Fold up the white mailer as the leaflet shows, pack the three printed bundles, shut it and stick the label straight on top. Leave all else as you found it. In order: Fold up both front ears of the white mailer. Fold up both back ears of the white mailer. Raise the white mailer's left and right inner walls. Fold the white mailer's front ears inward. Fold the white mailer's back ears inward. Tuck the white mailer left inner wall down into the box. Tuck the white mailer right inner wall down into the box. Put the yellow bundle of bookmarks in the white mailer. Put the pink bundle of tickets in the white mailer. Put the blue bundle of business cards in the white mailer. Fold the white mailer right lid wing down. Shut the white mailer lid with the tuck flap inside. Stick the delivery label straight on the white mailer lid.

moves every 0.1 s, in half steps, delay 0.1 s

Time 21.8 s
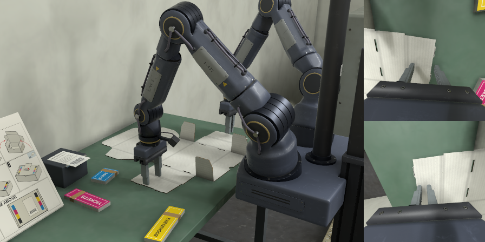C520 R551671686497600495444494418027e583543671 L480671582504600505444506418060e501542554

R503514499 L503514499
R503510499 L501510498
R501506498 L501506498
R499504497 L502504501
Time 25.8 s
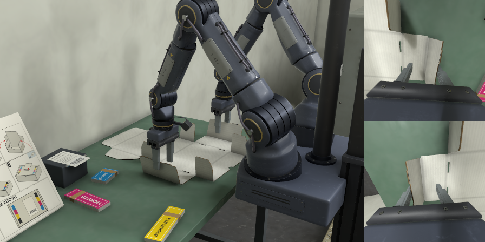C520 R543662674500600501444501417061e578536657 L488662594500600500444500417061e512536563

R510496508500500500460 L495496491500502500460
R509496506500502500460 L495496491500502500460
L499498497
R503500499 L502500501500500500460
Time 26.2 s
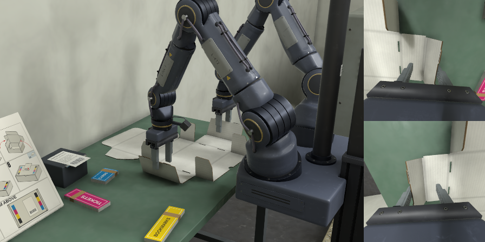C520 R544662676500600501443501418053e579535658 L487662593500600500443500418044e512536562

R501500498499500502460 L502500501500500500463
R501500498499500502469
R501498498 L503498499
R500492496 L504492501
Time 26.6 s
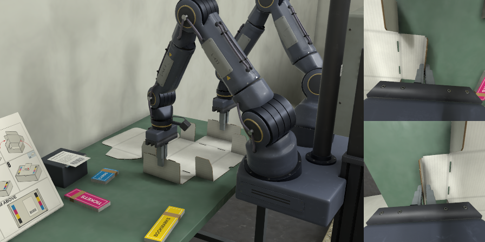C520 R544662676500600500443500418002e579535658 L487662593500600499443499418002e512536562

R497482492 L507484505
R494474489 L508474507
R493470486 L509468510
R490464483497500501500 L511464515
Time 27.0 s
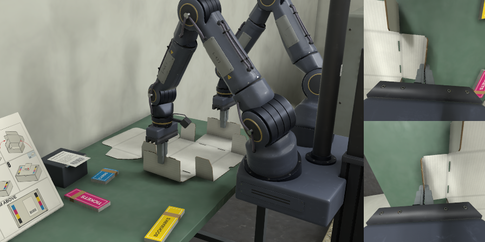C520 R544658675501600501443502418002e581533655 L487658594499600498443498418002e515533561

R487460480 L516460519
R483458474 L520458525
R480460468 L523460529
R477464465491500505500 L523464533510500496500
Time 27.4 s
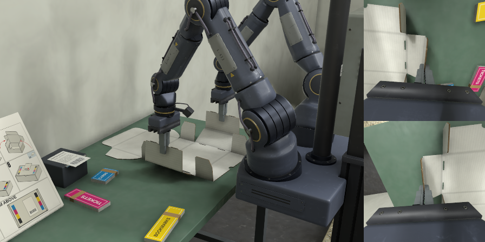C520 R541650672501600502443502418002e585529651 L489650597499600498443497418002e520529559

R477470465486500509500 L523470533514500491500
R477476465482500512500 L525476534518500488500
R481486471482500512500 L521484528518498488500
R500498496486500509500 L503500503514498491500
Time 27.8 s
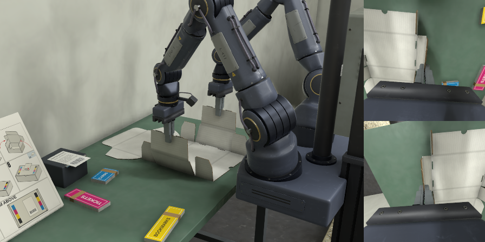C520 R537643666496600494443492418002e590527652 L494643603505600506443507418002e520528554

R519512523 L484512474
R528524537494500504500 L474524462508500497500
R525526534 L476528462
R516518519497500501500 L486520477
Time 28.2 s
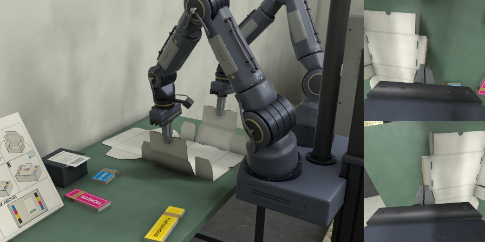C520 R540646671492599488444485419002e593529658 L490646598509599512443514419002e515530549

R506508507 L497506492503498499500
hold
hold
R503500499498500499540 L501502498500500500540
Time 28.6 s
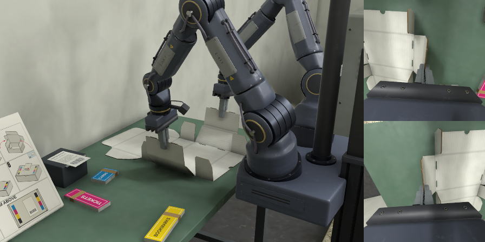C520 R542648673491599488444485419002e593530659 L489648597509599512444515419002e515530549

R504502501497500501540 L500504496500500500540
R504502501500500500540 L499502497502500501540
R502494501500500500540 L501494498502500501540
R504460501500500500540 L499460493500500500527
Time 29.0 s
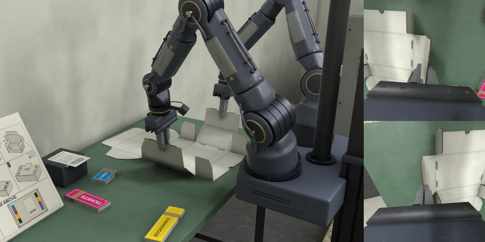C520 R542648673491599488444485419011e593530659 L489648596509599513443516419030e514530548

R504432506500494500540 L500434496
R485446500507464499540 L525456525491498505500
R460480493514432497531 L553498562486500509500
R445504491517414496500 L567526585488500508500
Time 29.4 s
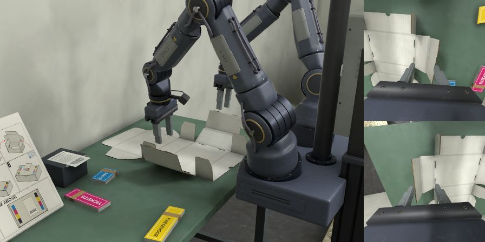C520 R540638673494599490459488410069e595528657 L492640599506599509444511418050e521527551

R442506494517412496500 L566532587
R439506495513410499500 L568538588511500494500
R437510501509414499500 L567544585524500484500
R430518509506412500500 L568550588532500478500
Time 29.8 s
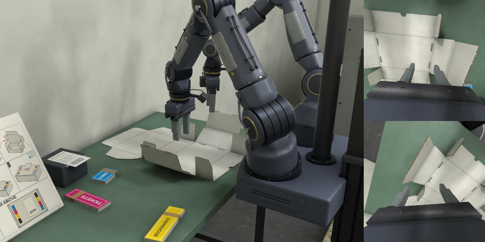C520 R527640672500600498523498403078e585533659 L506647619507599510444513418050e520532565

R430524513504414501500 L565552586535500477500
R434540514502418501500 L561562580533500477500
R443550514500432500500 L547562566529500481500
R467536508500460500500 L527540539520500488500
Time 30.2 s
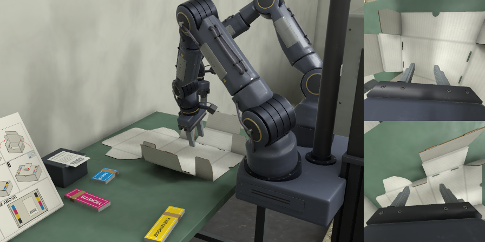C520 R512647675501600500575500434078e573544665 L519660636523592532448539424050e507545572

R488512502499484502500
R501498498501498503500
hold
hold
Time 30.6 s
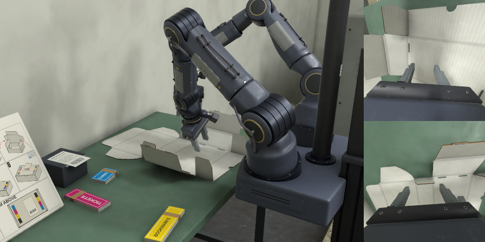C520 R509650676500600500582500443078e572546666 L522663640526589537449545427050e504548571

R503498499
hold
R503500499 L501502498500500500460
R501502498 L501510498500500500460
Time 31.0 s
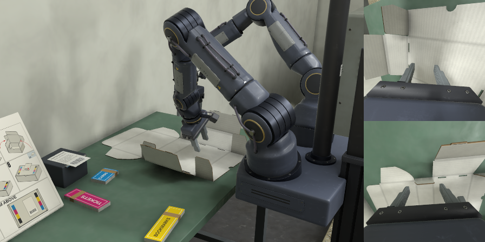C520 R509650676500600500582500443078e572546666 L521663640526589537449545427050e504548571

R500508500 L500516500500500500460
R500512500 L500516500
R501518498 L501518498
R501522498 L501518498
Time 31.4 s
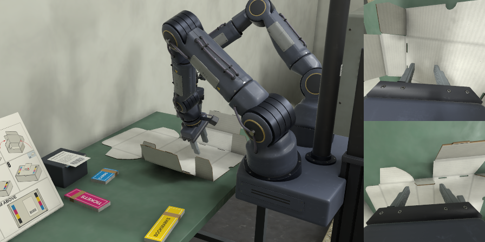C520 R509653676500600500582500443078e571547666 L521667640526589537449545427050e502551573

R501528498 L501518498
R503530499 L501518498500500500460
R503530499 L503518499500500500470
R501530498 L503516499
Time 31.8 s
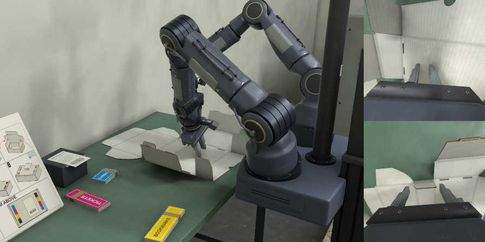C520 R509659676500600500582500443078e569550667 L521671640526589537449545427009e501554575

R501528498 L501516498
R501524498 L501516498
R505516498 L501520498
R508506497 L501526498
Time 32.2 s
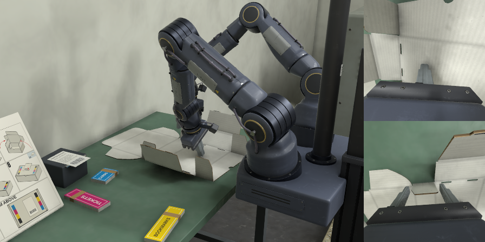C520 R509665676500600500582500443078e566553668 L521673640526589538449546427000e500555575

R512500492 L501528498
R513494490 L501528498
R513488488501500503500
R516486487501500503500
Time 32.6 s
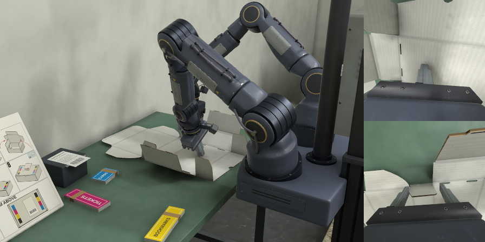C520 R511664675499600501582501443079e568551667 L521673640526589538449546427000e499556575

R521484485501500503500
R521484485502500501500
R525484482502500501500
R529484477502500501500
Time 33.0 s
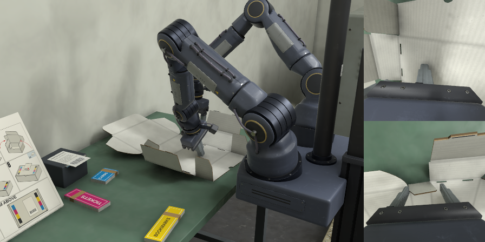C520 R513660673494600504582507443080e571545665 L521673640526589538450546427000e499556575

R536486475501500503500e520468478
R539486473503500503500e521466474
R543490468503500503500
R548494465503500503500
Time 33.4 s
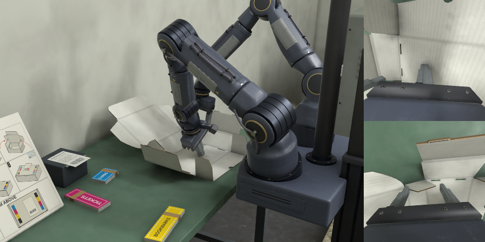C520 R518656669489599507581513443080e576538660 L521673640526589538450546427000e499556575

R551502464503500503500
R549512464505500504500
R543518468505500504500
R537522472503500503500
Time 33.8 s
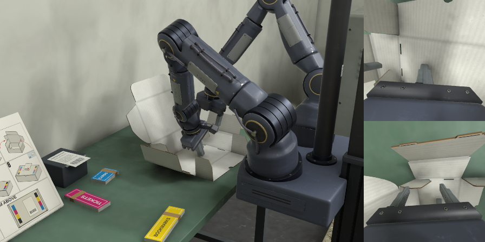C520 R528656662483598512580521444079e578532652 L521673640526589538449546427000e499556575

R536500474499500497500
R541458473492500488500
R557440465487500484500
R578458449486500481500
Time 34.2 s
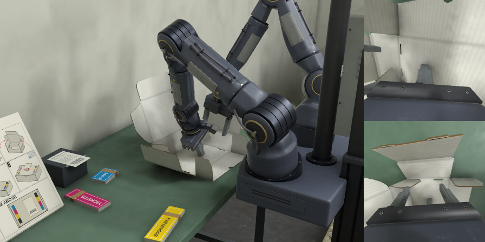C520 R536652656486599510581517444078e588528651 L521673640526589538449547427000e499556575

R590488441488500482500
R591504439488500482500
R567508456490500487500
R535506477
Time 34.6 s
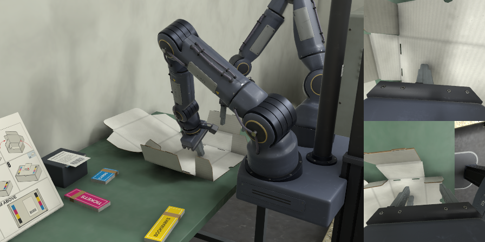C520 R554650645498600501582502443078e596525651 L521673640526589538449546427000e499556575

hold
hold
hold
hold
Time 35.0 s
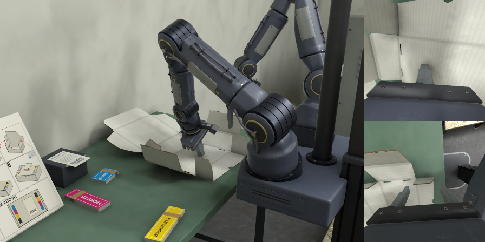C520 R556650643500600500582500443078e596525651 L521673640526589538449546427000e499556575

hold
R497500501
hold
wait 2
R500518500
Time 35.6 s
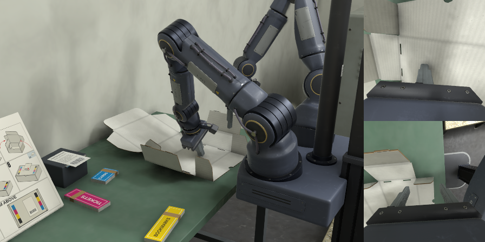C520 R556650643500600500582500443078e596525651 L521673640526589538449546427000e499556575

R500534500
R500546500
R500550500
R500550500
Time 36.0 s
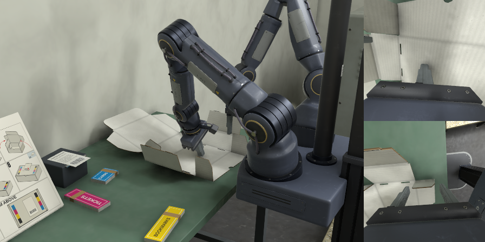C520 R556659643500600500582500443078e586529651 L521673640526589538449546427000e499556575

R500544500
R494526504
R491508507
R488496508
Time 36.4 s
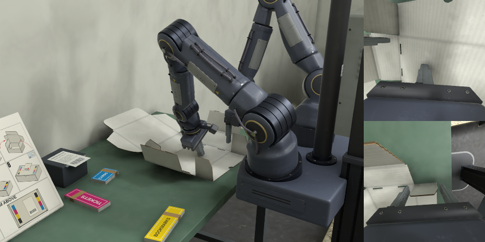C520 R555665644500600500582500443078e578532651 L521673640526589538449546427000e499556575

R488490508502500501500
R486484509503500503500
R483480510504500506500
R480478513504500506500
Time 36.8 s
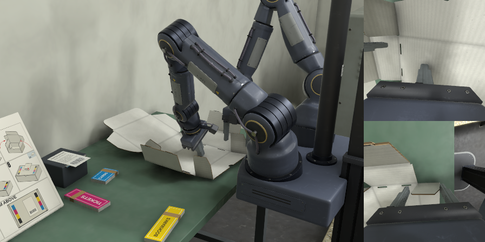C520 R553662645499600502582502443080e581531651 L521673640526589538449546427000e499556575

R477478514503500508500
R474478517505500509500
R468478520506500511500
R462476524508500512500
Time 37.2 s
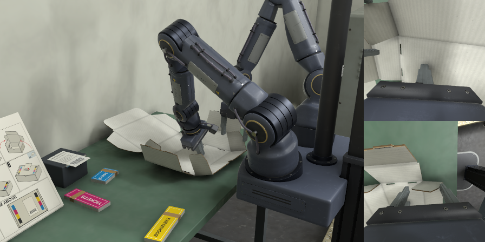C520 R550658648495600504582506443080e585528651 L521673640526589538449546427000e499556575

R457476526507500514500
R454480529509500514500
R451486532509500514500
R451494532509500514500
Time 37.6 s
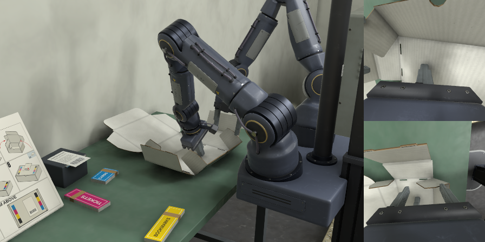C520 R541653653487599509581515444079e587527650 L521673640526589538449546427000e499556575

R452500533509500514500
R459506527508500512500
R467510523507500509500
R481512514
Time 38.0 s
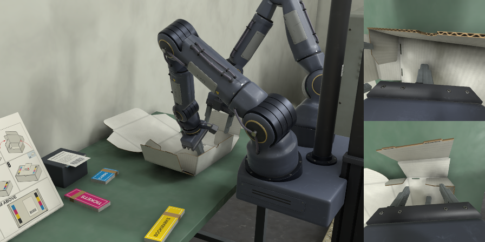C520 R533653658480597514580524445078e583528648 L521673640526589538449546427000e499556575

R493514508
hold
hold
L489482489494500504500
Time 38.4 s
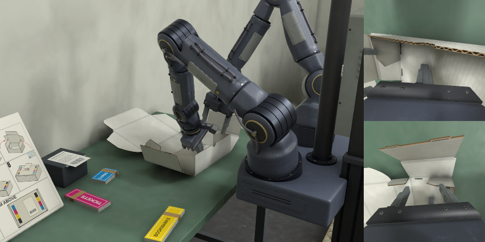C520 R532654659480597514580525445078e582529649 L521673640526589538449546427000e499556575

L476436480488500508500
L452410464481500514500
L436410451476500516500
L418422452473500519500
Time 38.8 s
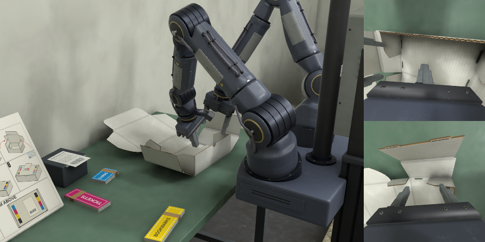C520 R532654659480597513580524445078e583529649 L512658633519594527446533423000e510541570

R501508503503500503500 L404432460475500520500
L390450478477500519500
L379468495482500519500
L373480505484500517500
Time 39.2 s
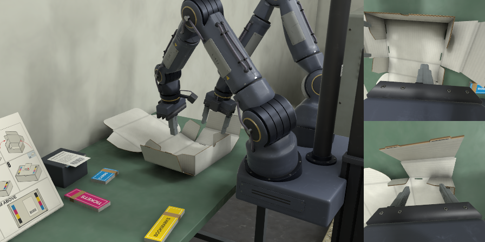C520 R532654659480597514580524445078e582529649 L489647628506599511443513419000e515537570

L379492506484498517500
L412530506488498513500
L447564503494500509500
L487550490501500509500
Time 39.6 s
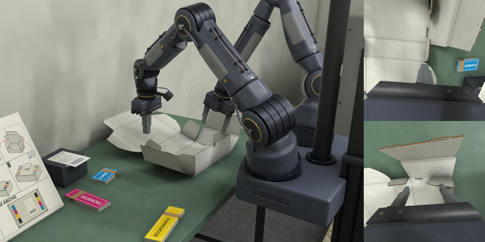C520 R532654659480597514580524445078e583529649 L469653629497600503443501418000e509546577

L519510484504500510500
L533488481506500511500
L534488479508500512500
L541492473510500513500
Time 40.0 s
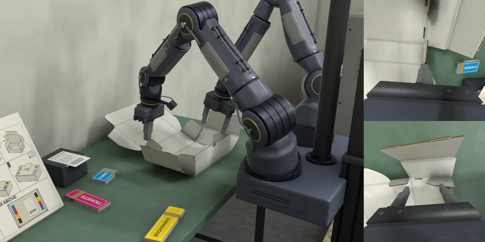C520 R532654659480597514580524445078e582529649 L474653625489599507443500418000e515540575

L549496470510500513500
L554504468509500514500
L554512468510500517500
L554522468510500517500
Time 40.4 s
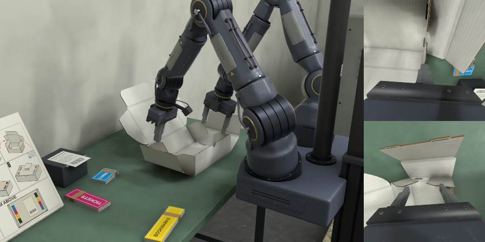C520 R532654659480597514580524445078e582529649 L484652619477596515443500418000e525533573

L549528470511500515500
L538528476508500512500
R501510503502500501500 L526522483505500509500
R501512503495500491500 L514514491502500505500
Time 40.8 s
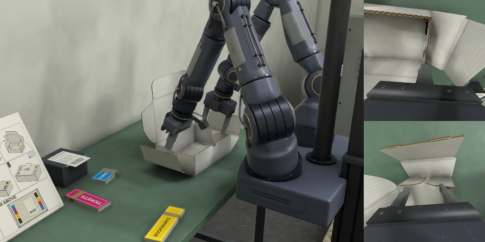C520 R532654659480597513580524445078e582529649 L492657614469592522443500418000e537532580

R500516504488502480500
R500520504483502474500
R499520502482500475500
R500516500489498485500
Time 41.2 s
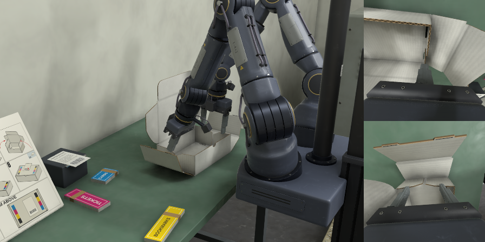C520 R532657659498600501582502443079e581536660 L493657614468592522443500418000e538532581

hold
hold
R501510498500500500492 L497462492501500498540
R500510496 L490428481499500497540
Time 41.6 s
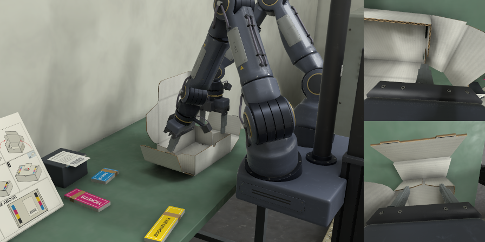C520 R532657659500600500582500443078e580536661 L493655614468592522443500418000e538531578

R499510493 L473430455496500494540
R497510492 L457456431492498493540
L447472418493500491540
L449480417493500491540
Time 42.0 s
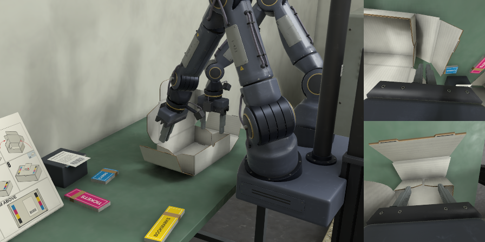C520 R531657658501600500582500443070e579537660 L485644601473594518443500418022e530524557

L448482415493500491538
L450482420495500491500
L470488451498500495500
hold
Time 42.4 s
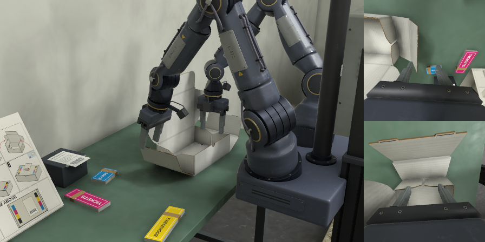C520 R531657658500600501582500443070e579537660 L475640585479596515443500418060e525524542

hold
hold
hold
hold
hold
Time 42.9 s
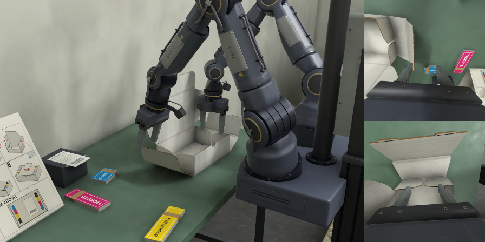C520 R531657658500600500582500443070e579537660 L475640586478597515443500418060e525524542

L502500501
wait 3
L486512477
L471528458
L475552466
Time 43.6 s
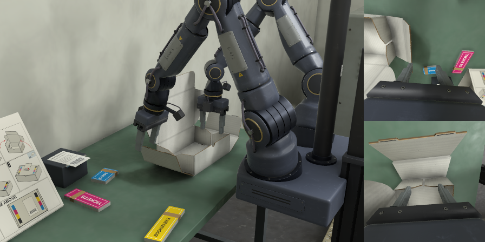C520 R531657658500600500582500443070e579537660 L471645580479597515443500418060e522525541

L493564491
L514548519
L528518537
L538494550
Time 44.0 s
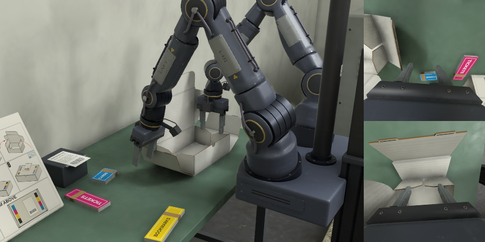C520 R531657658500600500582500443070e579537660 L473653584479597515443500418060e517529549

L543482558
L546478562
L546478564498500499500
L546484564
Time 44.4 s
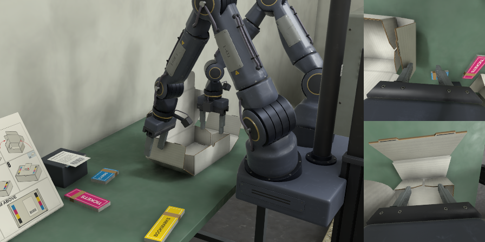C520 R531657658500600500582500443070e579537660 L484648599479597514443500418060e525527558

L543490558500500500500
L539502552505500504500
L533516546507500509500
L524532531508500512500
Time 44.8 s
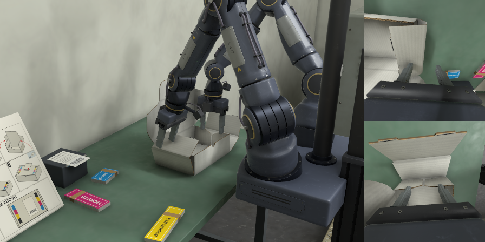C520 R531657658500600500582500443070e579537660 L491649609475595517443500418060e532527567

L517540522508500512500
L520536525508500512500
L525526534506502511500
L524522531505502509500
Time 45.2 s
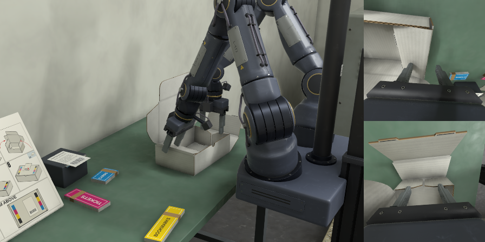C520 R531657658500600500582500443070e579537660 L495656615467592522443500418060e541532582

L515522517506500507500
L502528501505500509500
L493534486505500509500
L487538480506500507500
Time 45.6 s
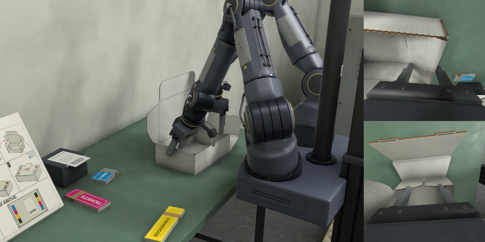C520 R531657658500600500582500443070e579537660 L496662616462588526443500418060e546538591

L486536477504500506500
L489530485502500505500e497534533
L492524493e500528528
L497514497
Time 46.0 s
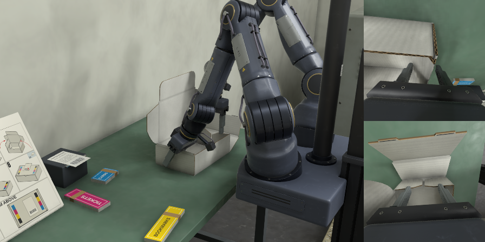C520 R531657658500600500582500443070e579537660 L493669613459586529443500418060e544545597

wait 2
L499502497500500500460
L499502497500500500460
L499502497500500500460
hold
